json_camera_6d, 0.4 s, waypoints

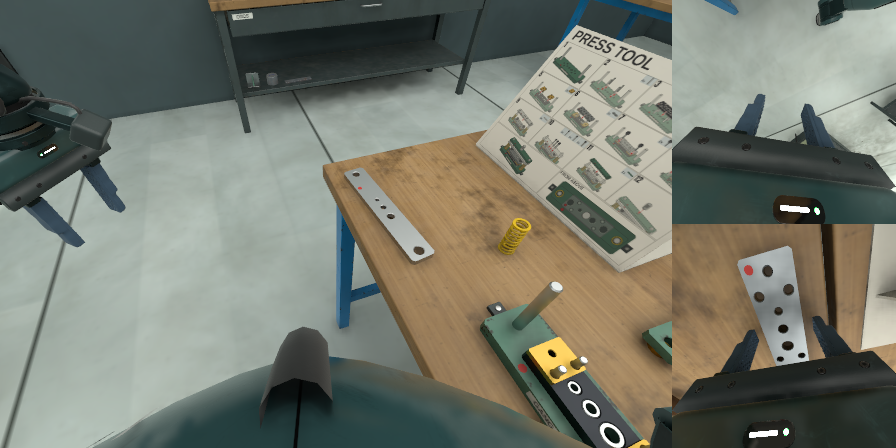R 772 228 408, 1 67 74, 96 -21 18, 76. L -302 -7 390, 0 67 75, -38 69 -62, 52. Base. Head -5 48. Camera 1326, 0 -67 -74
{"right": {"position": [0.772, 0.228, 0.408], "rotation": [-0.279, -0.709, 0.648, 0.960, -0.210, 0.185], "gripper": 0.076}, "left": {"position": [-0.302, -0.007, 0.390], "rotation": [0.923, 0.287, -0.256, -0.384, 0.688, -0.615], "gripper": 0.052}, "base": [0.000, 0.000, 0.000], "head": [-0.087, 0.837]}

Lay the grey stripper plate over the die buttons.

{"right": {"position": [0.772, 0.232, 0.412], "rotation": [-0.280, -0.712, 0.644, 0.960, -0.206, 0.189], "gripper": 0.076}, "left": {"position": [-0.302, -0.007, 0.390], "rotation": [0.923, 0.286, -0.256, -0.384, 0.688, -0.615], "gripper": 0.052}, "base": [0.000, 0.000, 0.000], "head": [-0.088, 0.837]}
